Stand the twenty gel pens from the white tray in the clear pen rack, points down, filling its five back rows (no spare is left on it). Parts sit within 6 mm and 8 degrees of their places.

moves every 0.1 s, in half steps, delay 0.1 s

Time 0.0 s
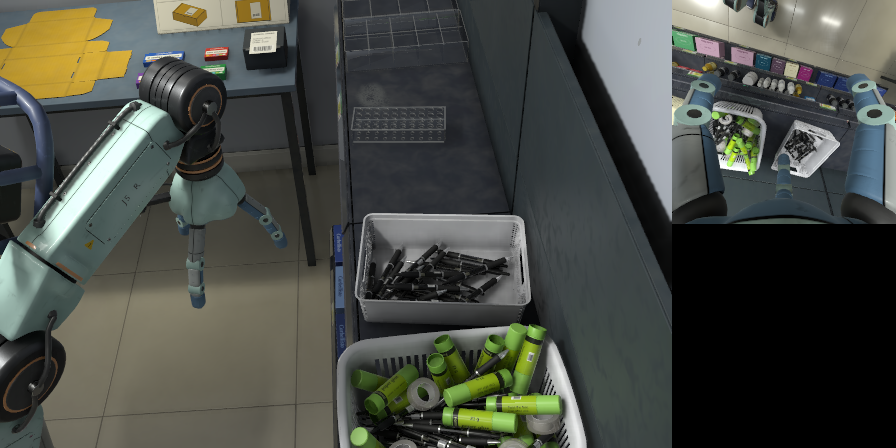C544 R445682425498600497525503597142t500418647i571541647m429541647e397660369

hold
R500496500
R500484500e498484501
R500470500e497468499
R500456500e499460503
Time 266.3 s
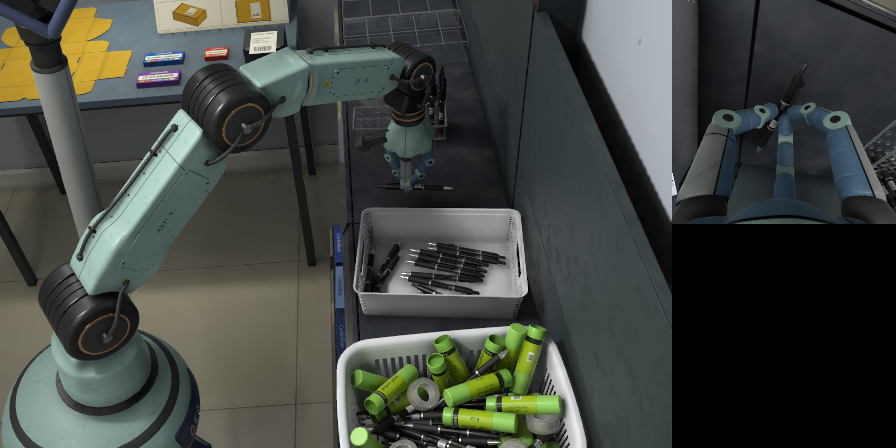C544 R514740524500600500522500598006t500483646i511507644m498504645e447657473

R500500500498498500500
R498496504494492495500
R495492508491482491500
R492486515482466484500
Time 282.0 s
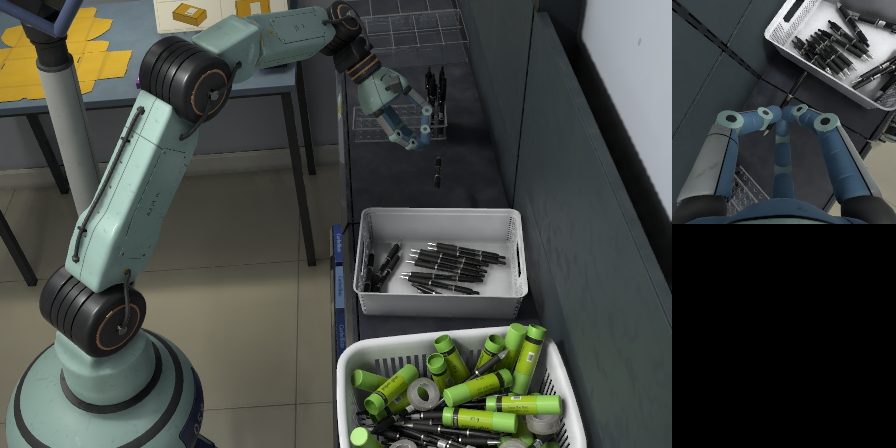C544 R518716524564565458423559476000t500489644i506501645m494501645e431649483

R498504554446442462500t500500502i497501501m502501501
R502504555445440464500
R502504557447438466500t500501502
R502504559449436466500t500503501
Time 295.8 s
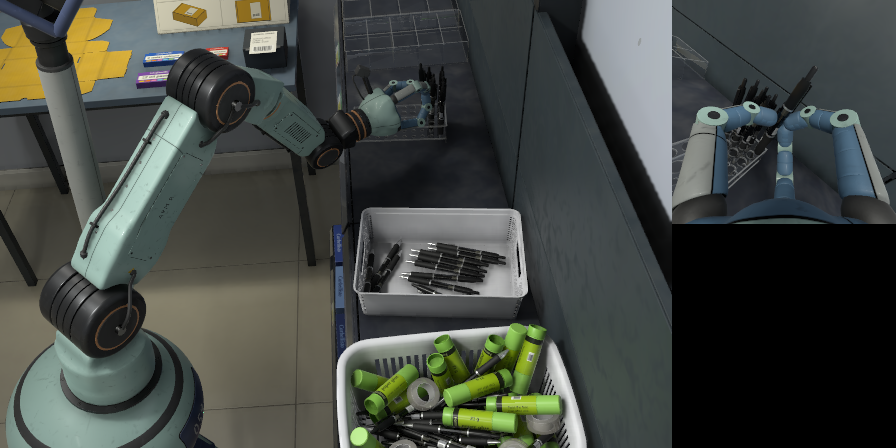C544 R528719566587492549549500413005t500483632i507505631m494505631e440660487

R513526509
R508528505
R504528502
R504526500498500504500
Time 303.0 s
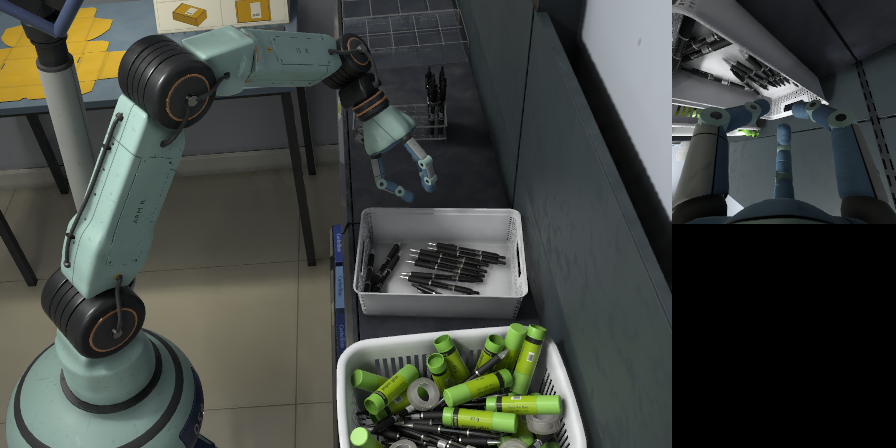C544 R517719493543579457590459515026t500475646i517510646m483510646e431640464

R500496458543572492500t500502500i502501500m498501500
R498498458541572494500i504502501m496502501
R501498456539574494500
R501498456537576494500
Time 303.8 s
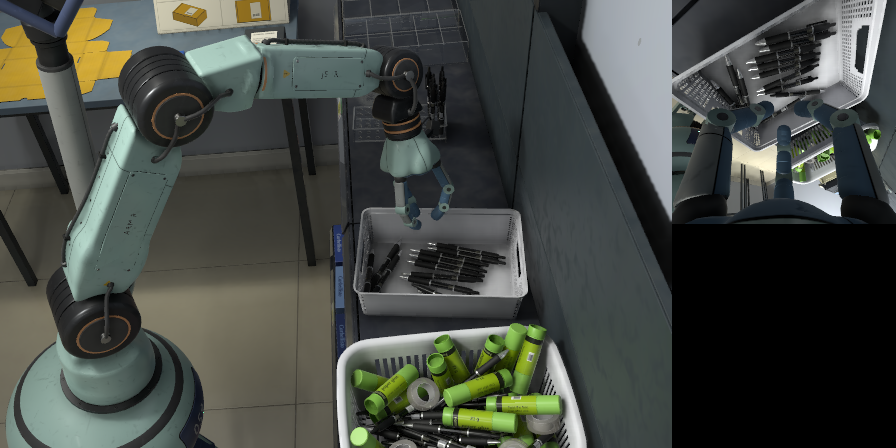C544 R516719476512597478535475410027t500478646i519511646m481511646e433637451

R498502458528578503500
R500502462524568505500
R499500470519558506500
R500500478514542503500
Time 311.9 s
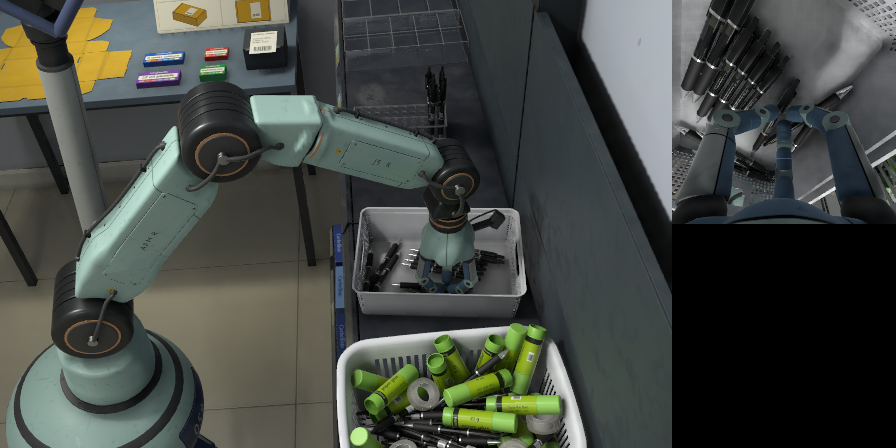C544 R524747463500600500485500401016t500482646i514508646m487508645e449647446

R484506502
R492506501
hold
hold
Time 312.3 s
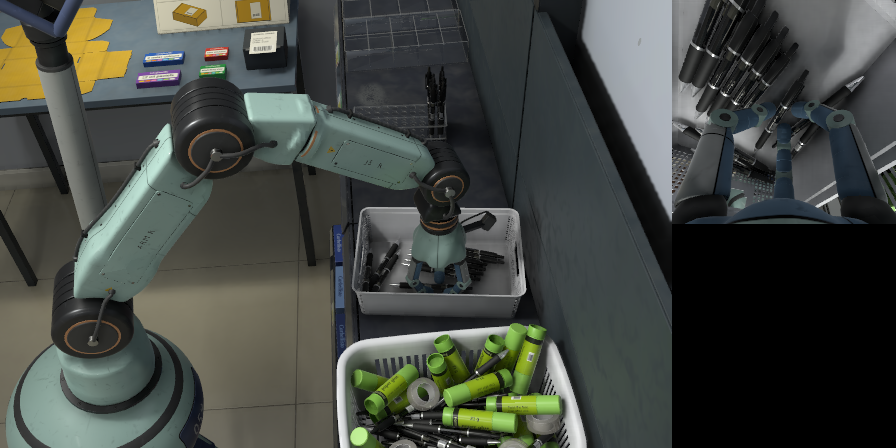C544 R522748464500600500485500401022t500481646i516509647m484509646e447646446

Rt500504500i496498500m504498500
hold
Rt500504500
Rt500504500i496497500m504498500
Rt500499500i496497500m504497500
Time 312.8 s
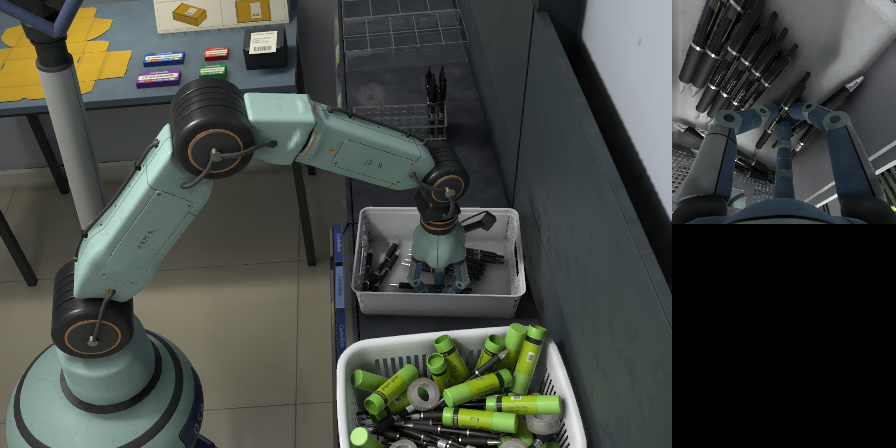C544 R522748464500600500485500401014t500484647i513508647m487508647e447646446

Ri495497500m504497500
Ri495497500m504497500
Ri495497500m505497500
Ri495497500m505497500
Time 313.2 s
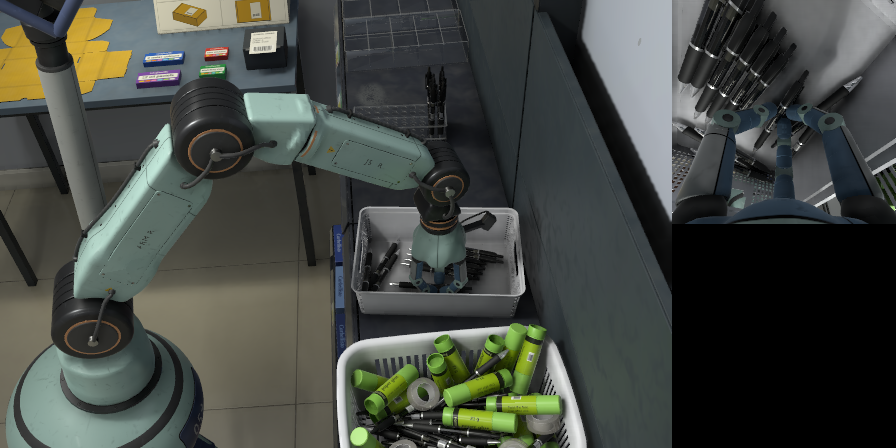C544 R522748464500600500485500401010t500482647i509505647m491505647e447646446

Ri495497500m505497500
Rt500504498i496497497m503498497
Rt500507497i493495494m507496494
Rt500509496i490494493m509494493
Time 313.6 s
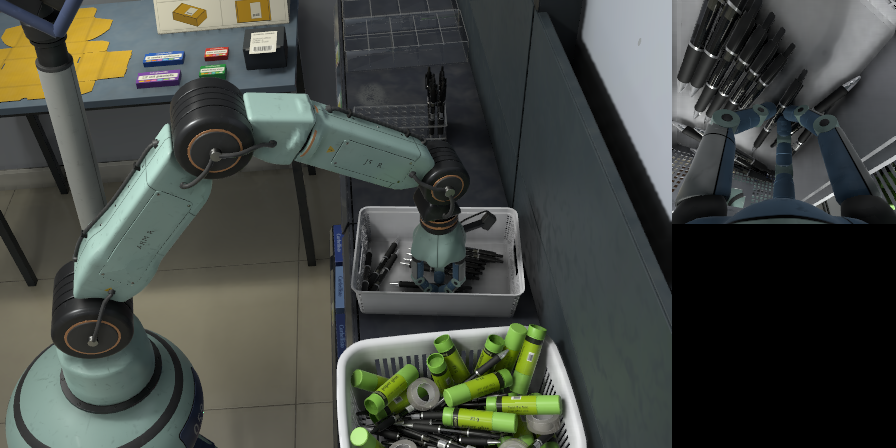C544 R522748464500600500485500401006t500482647i507504647m494504646e447646446

hold
Ri491494494m508495495
hold
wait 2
R500498498
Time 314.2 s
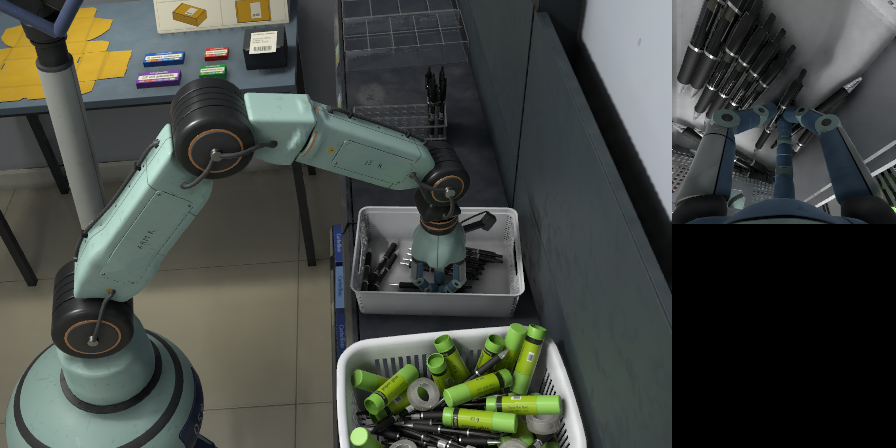C544 R522748464500600500485500401005t500482646i506505646m494504646e447646446

R500492498
R500472500
R502446500
R502426500
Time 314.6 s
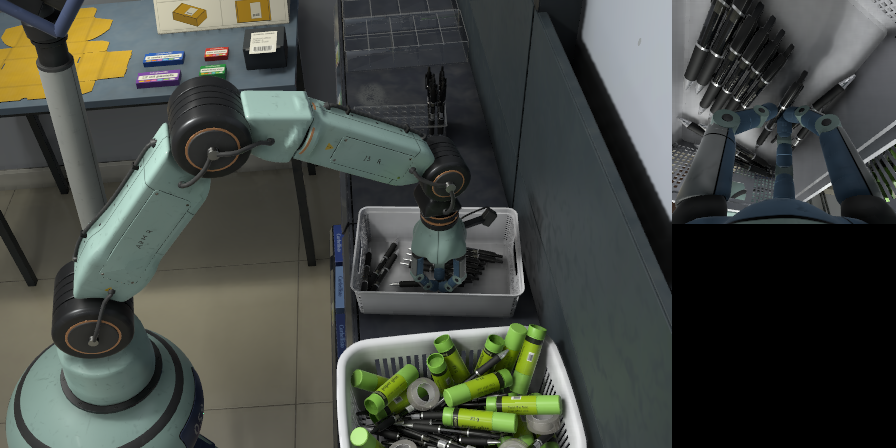C544 R522742464500600500485500401005t500483646i506504646m494504646e445644446

R500414500
R500420500
R500440500
R500466500
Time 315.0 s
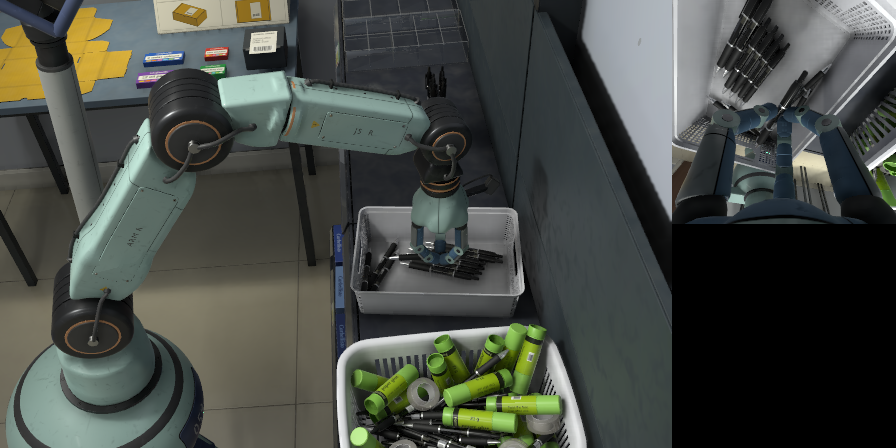C544 R522725464500600500486500401005t500483646i506504646m494504646e441641445

R500488500
hold
hold
R497500506498490500500
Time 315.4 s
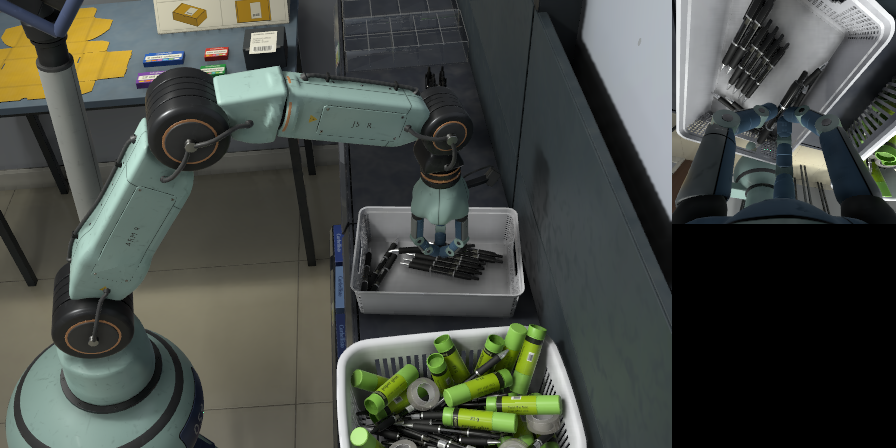C544 R522724464500600500486500401005t500483646i506504646m494504646e440640445

R496498516494476499500
R493496529488454497500
R490494541484434496500
R486492553478416498500
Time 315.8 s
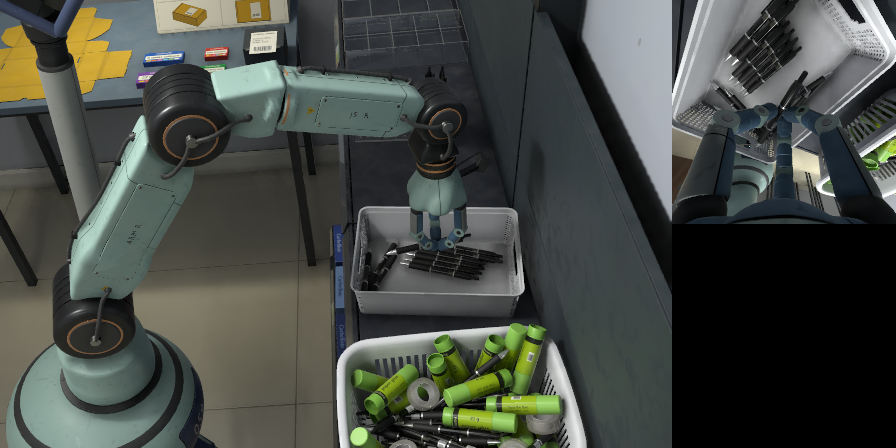C544 R521723469503600493518492402005t500483646i506504646m494504646e439640448

R486490561474406499500
R487490565470398499500
R487490565470398501500
R485492567467398505500
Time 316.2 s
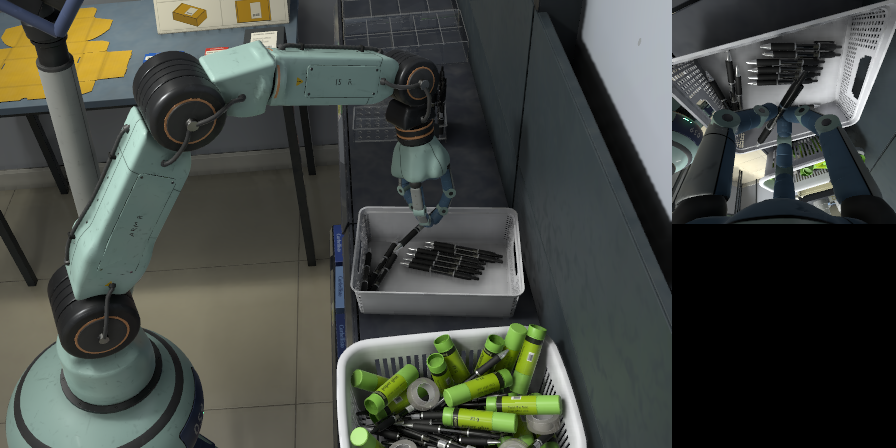C544 R518721482515596478578475443005t500483646i506504646m494504646e436639455

R485492565463400506500
R487492565461402506500
R487494565459402508500
R489494565455404507500
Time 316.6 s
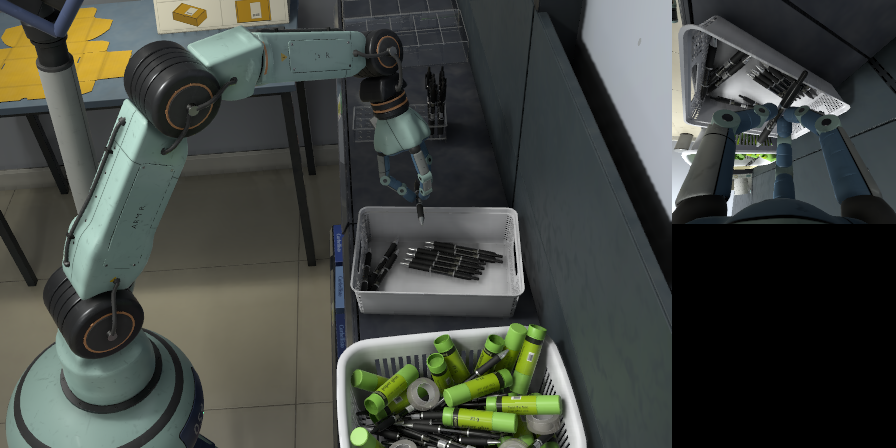C544 R516719496531589468595474520005t500483646i506504646m494504646e432640463

R489494565453406507500
R489496567449408509500
R489496565445410508500
R489496565441412508500
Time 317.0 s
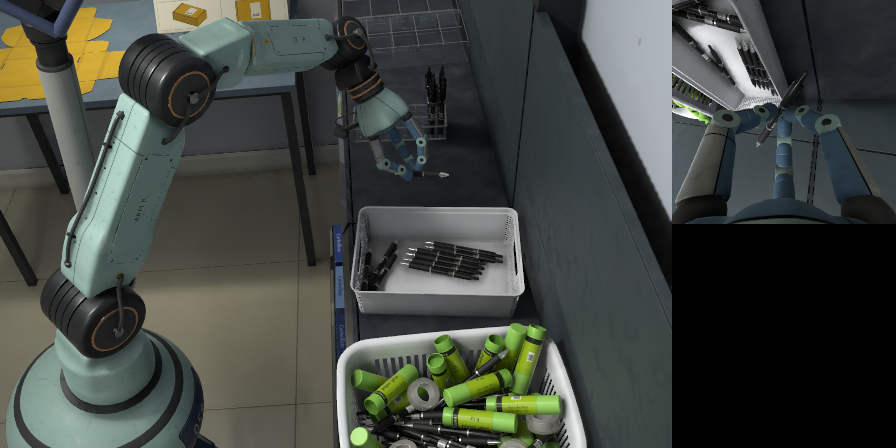C544 R515718510550579464558500581005t500483646i506504646m494504646e429641470

R491496565439414508500
R491496565437418507500
R491498565431418505500
R493498566427422502500
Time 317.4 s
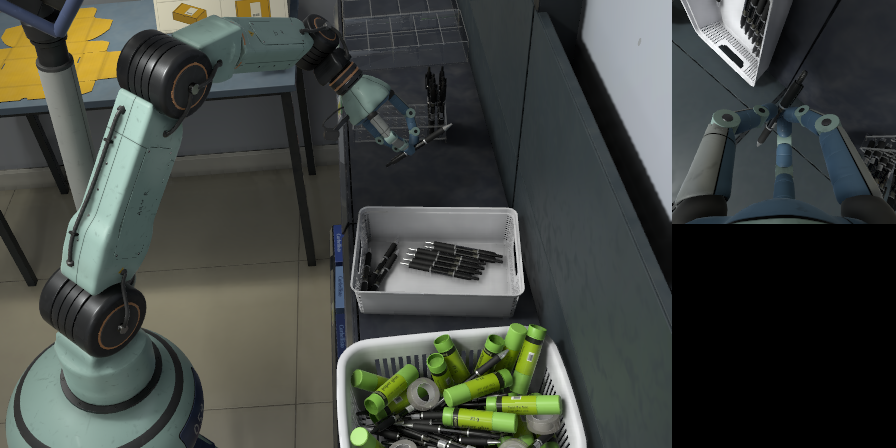C544 R513716524569565467499546589005t500483646i506504646m494504646e427644477

R493498566427426502500
R495498568423428502500
R497498568420430498500
R497500568418434495500
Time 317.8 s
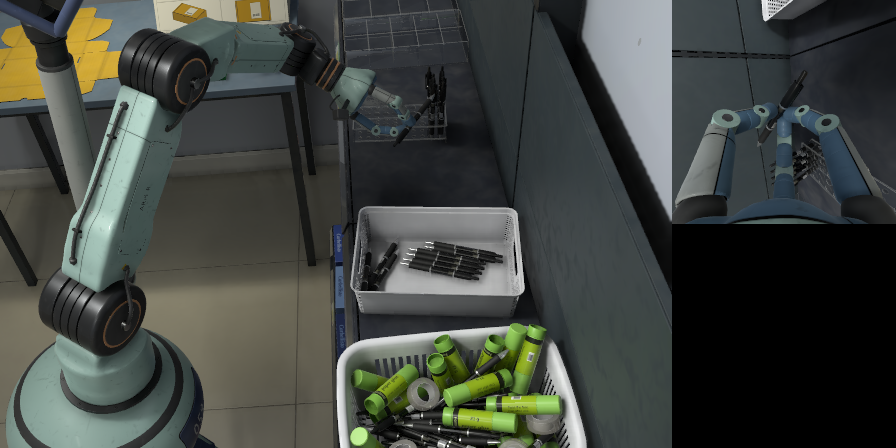C544 R513715539584549476462584538005t500483646i506504646m494504645e425647485

R497502568414438493500
R497500568415442489500
R499500568413444487500
R501502568411448485500
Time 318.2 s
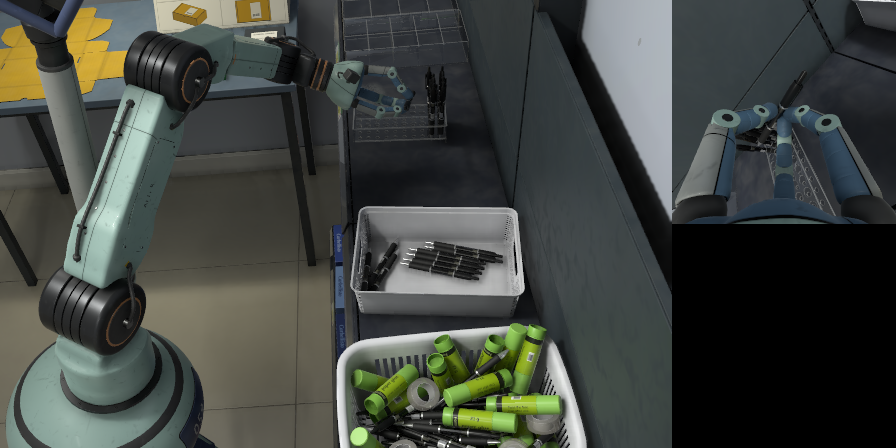C544 R513715555594532489466586462005t500483646i506504646m494504645e424652492

R501502570410452480500
R502502573410456476500
R503504571410458474500
R504504561420466473500
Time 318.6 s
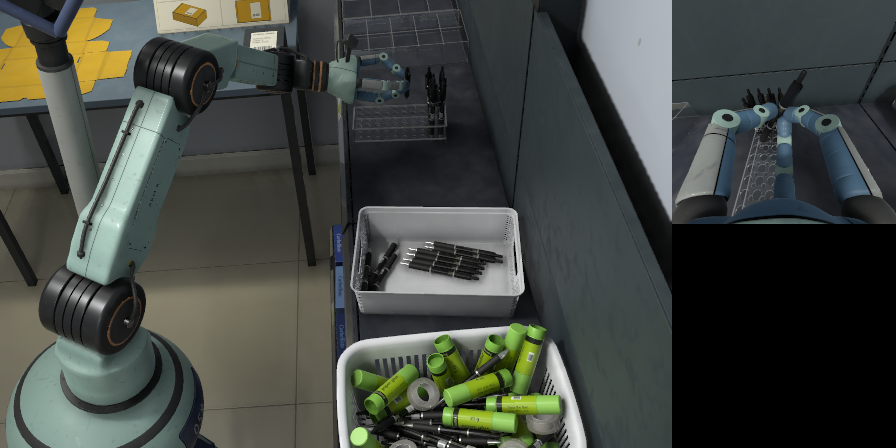C544 R514715571599515506498542409005t500483646i506504646m494504645e425659499

R503504551434474475500
R502502536454482481500
R502502522469488489500
R501502508487494495500
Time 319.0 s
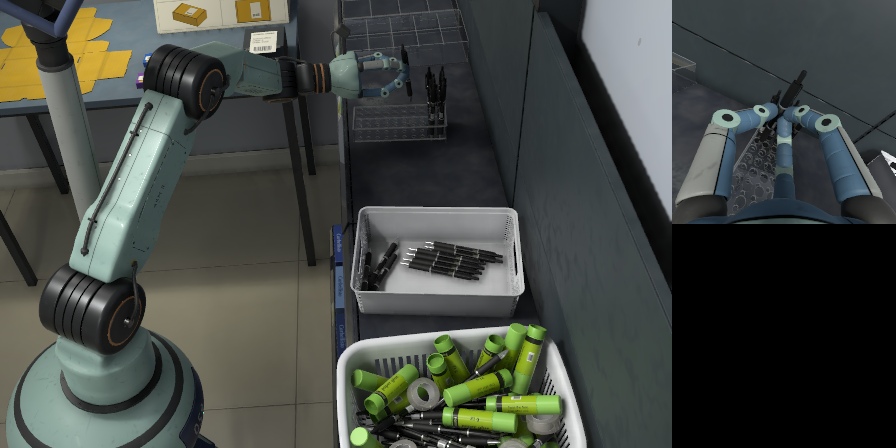C544 R514715580599506516515504401005t500483646i506504646m494504645e426664502

R500500502496498498500
hold
hold
R508504501502500502500
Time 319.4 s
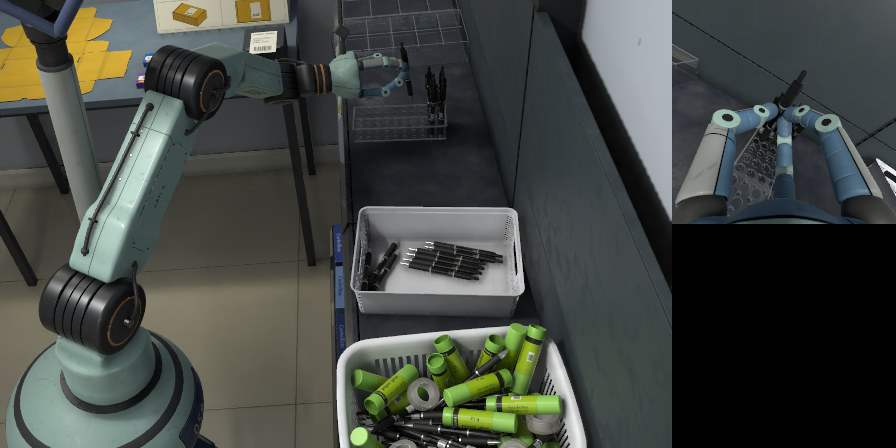C544 R514715580598505516516502401005t500483646i506504646m494504645e426664502

R516508502504500504500
R524514501506500505500
R528520503505500507500
R522526502
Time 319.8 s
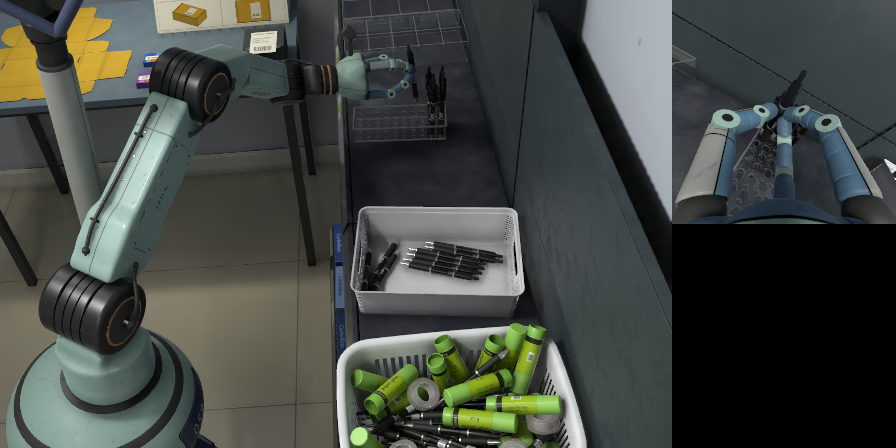C544 R519718580598508517516506401005t500483646i506504646m494504645e429667503

R514528501504500502500
R506530501502500502500
R504528500
R504524500499500506500
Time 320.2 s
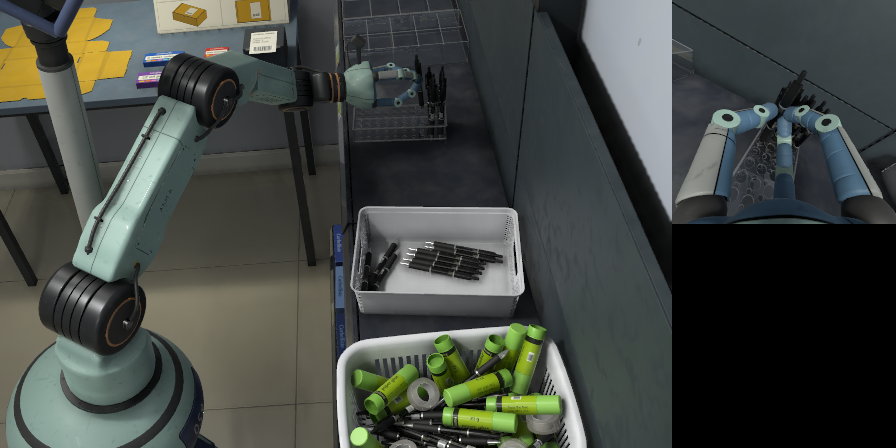C544 R521724581598510516516507402005t500483646i506504646m494504645e430670504

R506518501499500510500
R506514501499500510500
R504514500497500508500
R502514500
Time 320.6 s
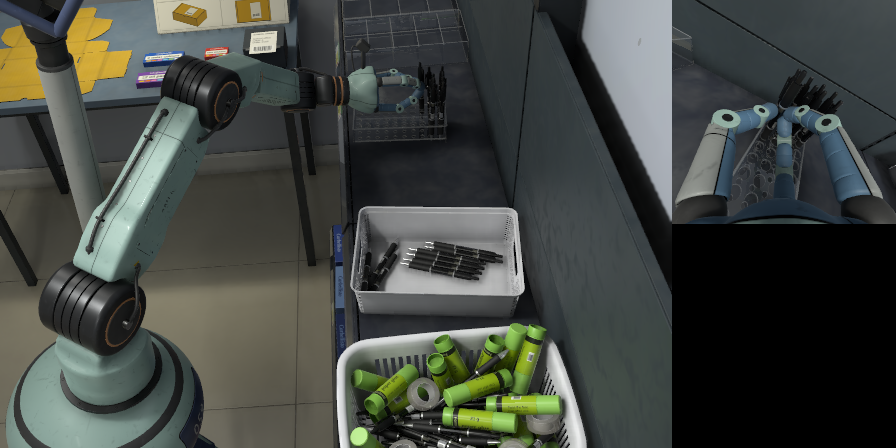C544 R522728581597516516515507401005t500483646i506504646m494504645e431671504

R502510500500500502500
hold
R500502500
hold
hold
